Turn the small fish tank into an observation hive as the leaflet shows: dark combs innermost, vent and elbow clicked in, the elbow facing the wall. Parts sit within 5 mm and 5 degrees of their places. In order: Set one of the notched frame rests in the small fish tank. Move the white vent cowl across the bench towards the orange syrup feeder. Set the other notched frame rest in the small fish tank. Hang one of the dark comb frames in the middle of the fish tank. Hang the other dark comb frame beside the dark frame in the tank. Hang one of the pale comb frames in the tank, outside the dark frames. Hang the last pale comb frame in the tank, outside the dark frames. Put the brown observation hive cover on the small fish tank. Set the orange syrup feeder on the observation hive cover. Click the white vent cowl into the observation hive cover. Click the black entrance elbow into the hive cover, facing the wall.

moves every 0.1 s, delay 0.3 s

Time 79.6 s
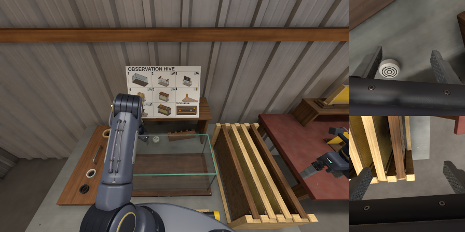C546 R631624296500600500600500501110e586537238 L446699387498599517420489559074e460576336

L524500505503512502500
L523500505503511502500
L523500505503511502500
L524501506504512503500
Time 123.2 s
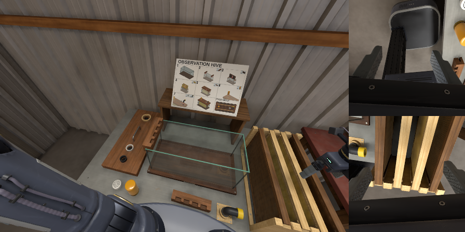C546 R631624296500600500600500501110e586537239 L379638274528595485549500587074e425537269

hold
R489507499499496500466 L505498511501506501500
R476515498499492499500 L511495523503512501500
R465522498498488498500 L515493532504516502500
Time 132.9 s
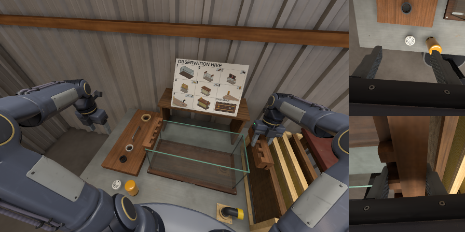C546 R603639337494597476597500476047e593554280 L413624349500600500597500476074e423538275

hold
hold
hold
R499498499
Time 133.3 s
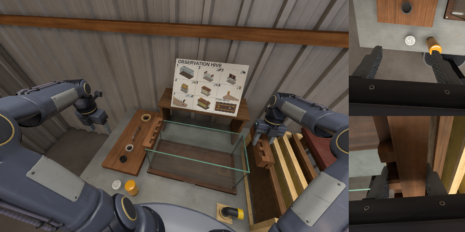C546 R603639338494597476597500476047e593554280 L413624349500600500597500476074e423538275

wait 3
R486502500
R473505500
R470510500
R476515499
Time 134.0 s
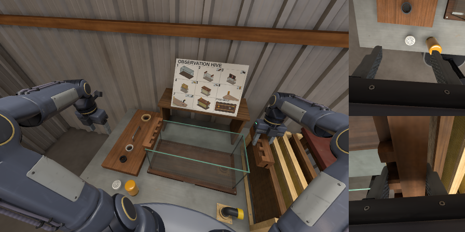C546 R603639338494597476597500476047e593554280 L413624349500600500597500476074e423538276

R486515499
R494513499500501500500
R500512499
R501512499
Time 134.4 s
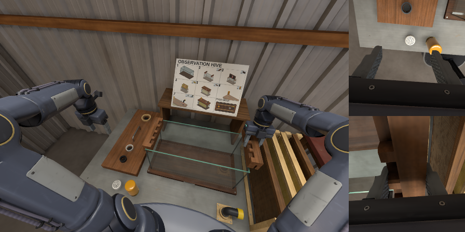C546 R592644338494597476597500476047e590554282 L413624349500600500597500476074e423538276

R500513499
R500514499
R500517499
R500517499
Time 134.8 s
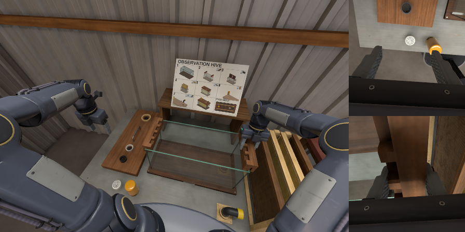C546 R591650338494597475597500476047e591555284 L413624349500600500597500476074e423538276

R500510499
R500502499
hold
hold
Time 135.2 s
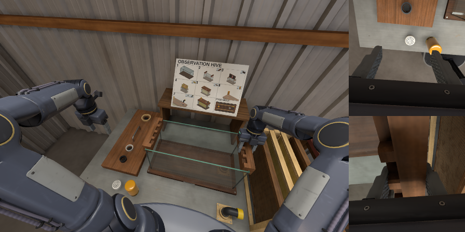C546 R591657338494597475597499476046e591558287 L413624349500600500597500476074e423538275

R500501498500500500523
hold
hold
hold
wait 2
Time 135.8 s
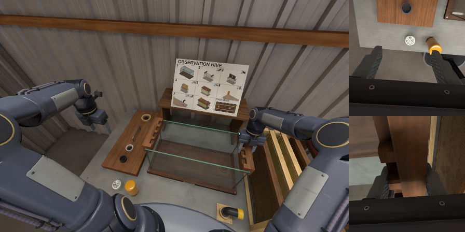C546 R591657338494597476597499476047e592558287 L413624349500600500597500476074e423538276

R500499499
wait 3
R500487499
R500474499500500500484
R502467499501500500500
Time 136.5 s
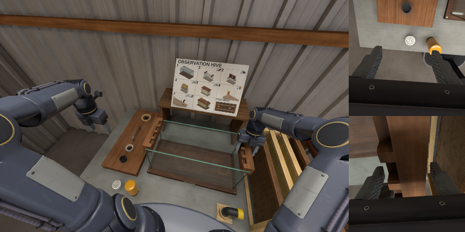C546 R591658338494597475597500476070e592558287 L413624349500600500597500476074e423538276

R505466497502500500500
R515466491507500499500
R526468486512500497500
R534476482515500496500
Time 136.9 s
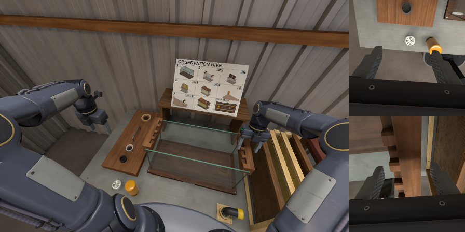C546 R592645338495597477597500476057e591553281 L413624349500600500597500476074e423538275

R537484480516500496500
R538491480516500496500
R537494481516500496500
R532497483514500496500
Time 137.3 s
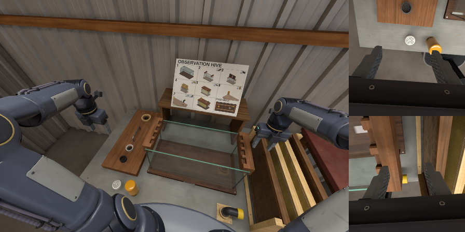C546 R605635331500600498597500476054e592544262 L413624349500600500597500476074e423538276

R525497486511500497500
R513498492506500498500
R504499497
hold
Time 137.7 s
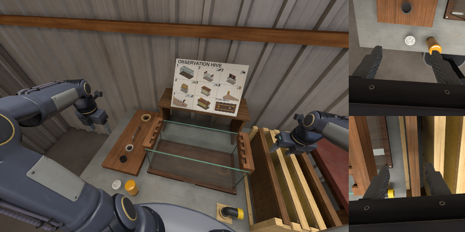C546 R619633324505598518597500476054e591540249 L413624349500600500597500476074e423538276

hold
R500510499501500501500
R500522499
R500533499
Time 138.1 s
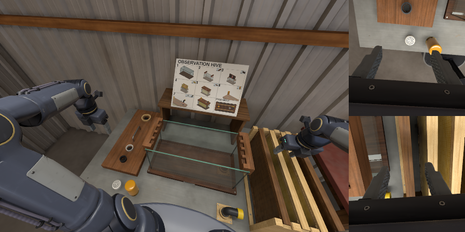C546 R620633324506598519597499476054e590540248 L413624349500600500597500476074e423538276

R500538499
R500535499
R500530498
R500525499501499500500
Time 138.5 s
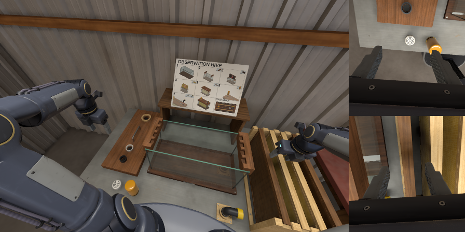C546 R620646324505598520597500476054e594543253 L413624349500600500597500476074e423538276

R500523499
R500521499500500500500
R500518499
R499511499
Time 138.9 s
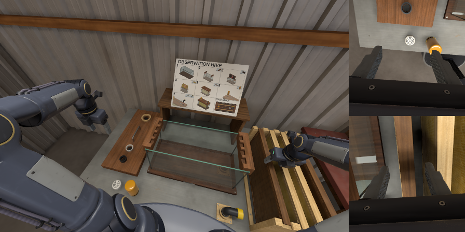C546 R620658324504598521597501477054e598546259 L413624349500600500597500476074e423538276

hold
hold
R500499499500500500460
R500499499500500500460
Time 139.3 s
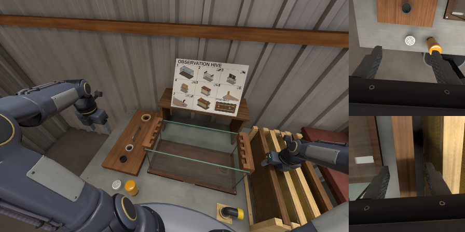C546 R620663324504598520597501476054e599548262 L413624349500600500597500476074e423538276

R500499499500500500460
hold
hold
R500500500500500500460
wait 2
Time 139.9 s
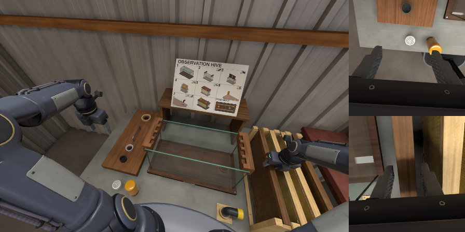C546 R620663324504598520597501476025e599548262 L413624349500600500597500476074e423538276

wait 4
R500489500
R500477500
R500464500
R499456498
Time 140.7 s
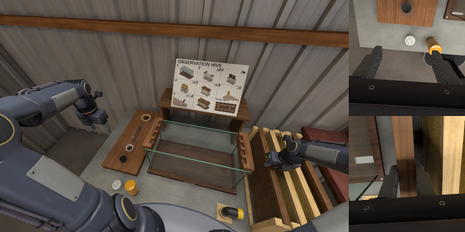C546 R620663324504598520597501476025e599548261 L413624349500600500597500476074e423538276

R500449499
R500446500
R500445500
R500444499
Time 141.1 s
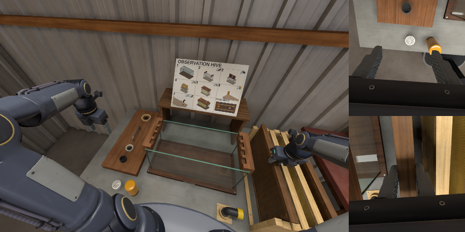C546 R620648323504598519597501476025e593542253 L413624349500600500597500476074e423538276

R500445499
R500446500
R500446500
R499446500502499499500
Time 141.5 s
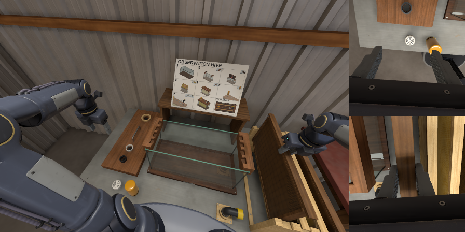C546 R620624324504598519597501476025e588538244 L413624349500600500597500476074e423538276

R491450503502495499500
R481454506501490500500
R472464510501486500500
R467474512501483500500
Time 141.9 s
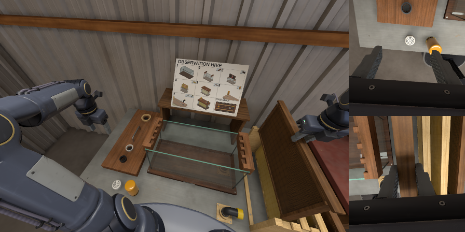C546 R619602324504598520598500478025e586537240 L413624349500600500597500476074e423538276

R464482513501482500500
R464487514501482500500
R463491515501482500500
R463495515501482500500
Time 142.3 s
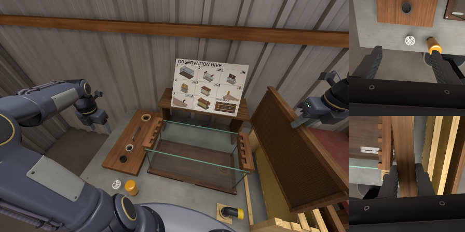C546 R607588329499598520600501500025e585537242 L413624349500600500597500476074e423538276

R464497514501482500500
R464497514500482500500
R464497514500482500500
R463498515500482500500e503505520
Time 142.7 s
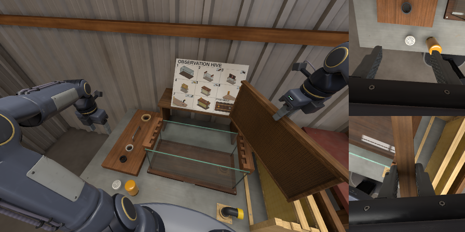C546 R591586335494598520596500528025e585537247 L413624349500600500597500476074e423538276

R463499514501482500500
R464499514501482501500
R464499513500482500500
R463499514500482500500
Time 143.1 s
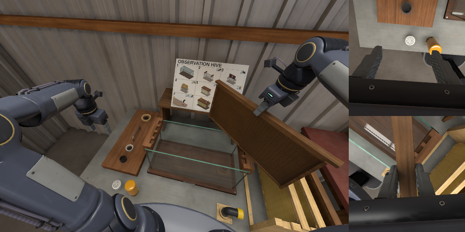C546 R575586342489598517585500553025e586539255 L413624349500600500597500476074e423538276

R464500514500482500500
R464500513500482500500
R464500513500482500500
R464501513501482500500
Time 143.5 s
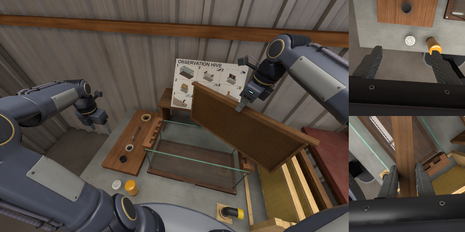C546 R560586349485598514567500574025e584542266 L413624349500600500597500476074e423538276

R464503513501483500500
R465505512500483501500
R469506511500485502500
R476505508501488502500
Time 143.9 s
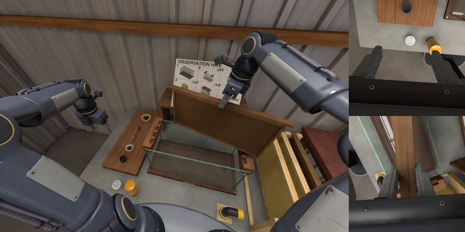C546 R544588355483598509544500590025e578545278 L413624349500600500597500476074e423538275

R486502503501493501500
R496499500
hold
hold
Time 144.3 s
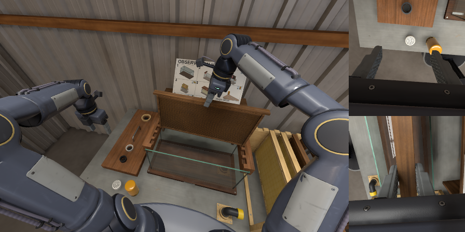C546 R532591360480598505524500597025e574549286 L413624349500600500597500476074e423538275

hold
hold
R502498498
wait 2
R501497498
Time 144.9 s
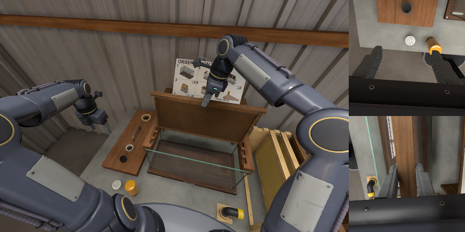C546 R532591360480598505524500597025e574549286 L413624349500600500597500476074e423538275

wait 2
R500504498500500499500
R499511498
R499516498
R501519498
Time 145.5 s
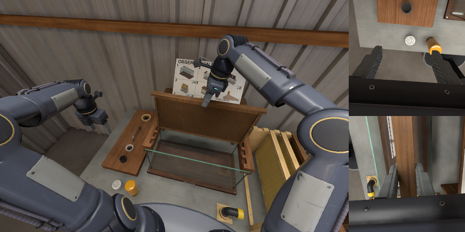C546 R532592360480598505524500597025e574549286 L413624349500600500597500476074e423538275

R502525497
R501530498499500499500
R501539498
R501544498
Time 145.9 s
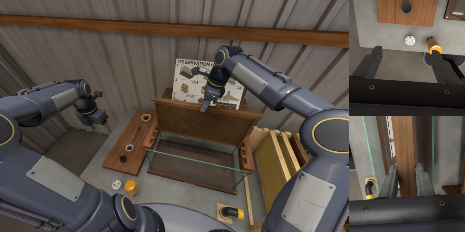C546 R531601360480598505524500597025e576549286 L413624349500600500597500476074e423538275

R501549497500499499500
R501548498
R501547498499500499500
R502544498
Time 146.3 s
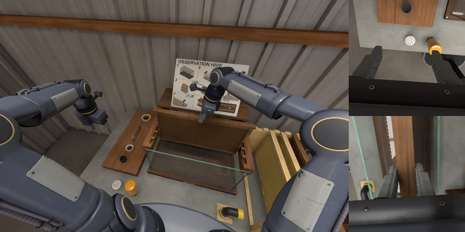C546 R531621360481598505524499597025e578552288 L413624349500600500597500476074e423538275

R502536498
R501529498
R500521498500500499500
R501517498
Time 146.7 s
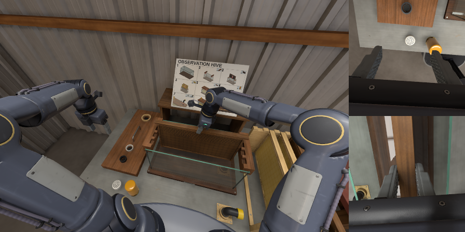C546 R532641359482598504524500597025e579557293 L413624349500600500597500476074e423538275

R500511499
R499507499
R499505499
R500506499500500501500
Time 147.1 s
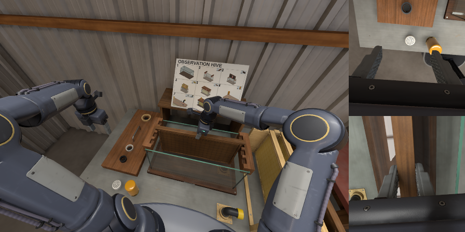C546 R531649360483598504524500597025e579559296 L413624349500600500597500476074e423538275

R500507499
R501507498500500501500e506507503
Re506505502
R501500498500500501500
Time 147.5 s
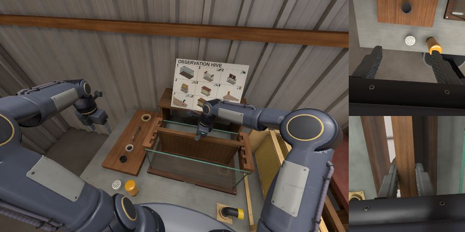C546 R531653360482598504524500597025e579561297 L413624349500600500597500476074e423538275

R501498498
hold
R501500498500500500511
hold
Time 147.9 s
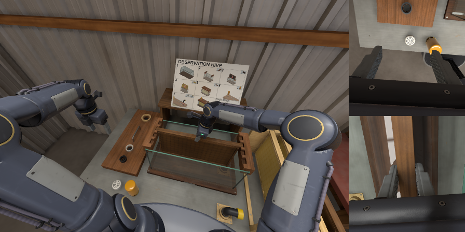C546 R531654360481598505524500597025e581562297 L413624349500600500597500476074e423538275

hold
hold
hold
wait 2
R500499499
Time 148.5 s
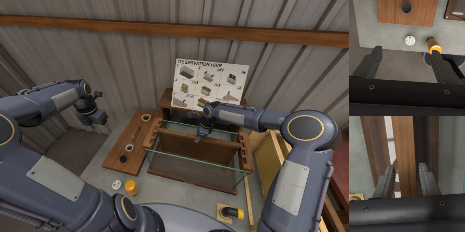C546 R531654360481598505524500597036e581562298 L413624349500600500597500476074e423538275

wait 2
R501499499
R501497499
R501486499
R502473499500500500518
R510466496500503500500
R520464492500507500500
R534470487500511500500
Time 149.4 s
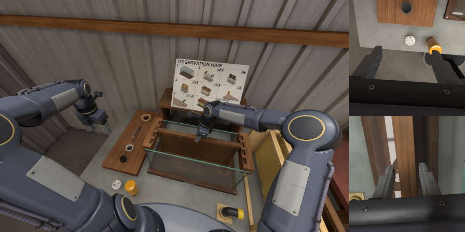C546 R531650360481598505524500597036e581560295 L413624349500600500597500476074e423538275

R544477483500514500500
R550486482500517500500
R551492481500517500500
R553496481500518500500
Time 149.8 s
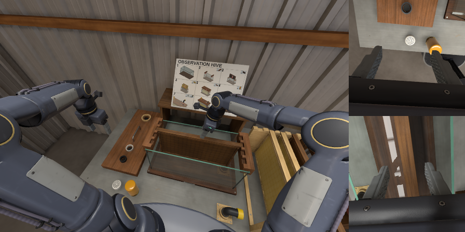C546 R542637356482598507536500593054e586552283 L413624349500600500597500476074e423538276

R553499480500518500500
R553500481500518500500
R553501481500517500500
R552501481500517500500
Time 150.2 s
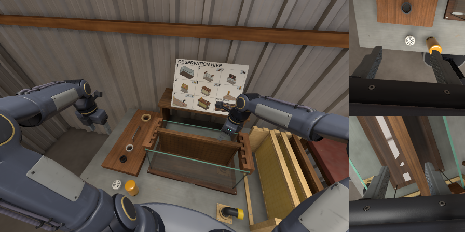C546 R564634348484598512559500581054e592547269 L413624349500600500597500476074e423538276

R552501480500517500500
R552501481500517500500
R553501481500518500500
R553500481500518500500
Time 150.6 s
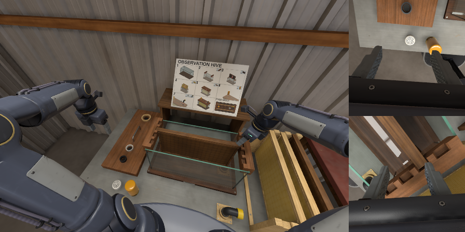C546 R586634340487598516578500563054e594544258 L413624349500600500597500476074e423538276

R553499480500518500500
R553499480500518500500
R552499481500518500500
R553499480500518500500
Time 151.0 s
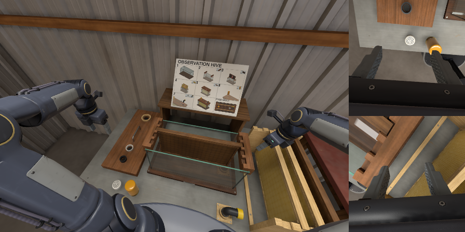C546 R609635333491598519592500540054e596544252 L413624349500600500597500476074e423538276

R553498480500518499500
R552498481500517499500
R552498480500517500500
R551498480500517500500
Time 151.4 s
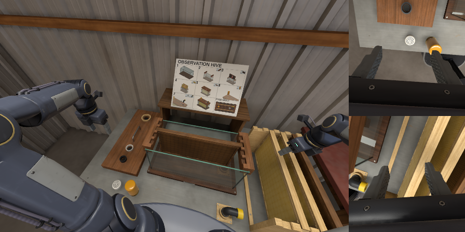C546 R632635324496598520599501514054e598545251 L413624349500600500597500476074e423538276

R548497482500516499500
R540498485500514500500
R530498488500511500500
R515499493
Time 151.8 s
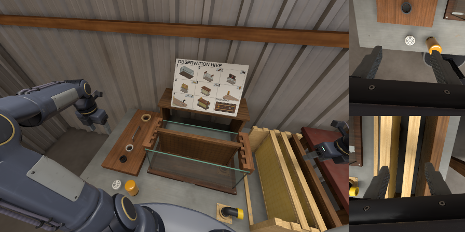C546 R654634316502598520599501489054e603548252 L413624349500600500597500476074e423538276

R505499497
R500499499500500499500
hold
R499501500
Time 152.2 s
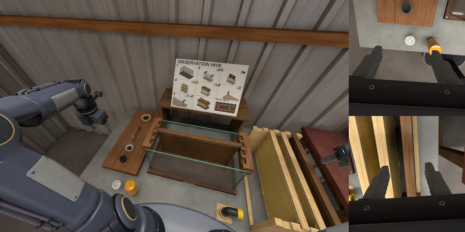C546 R665633312504598520597501477054e606551253 L413624349500600500597500476074e423538276

R499510500
R499521500
R499531499
R500536499
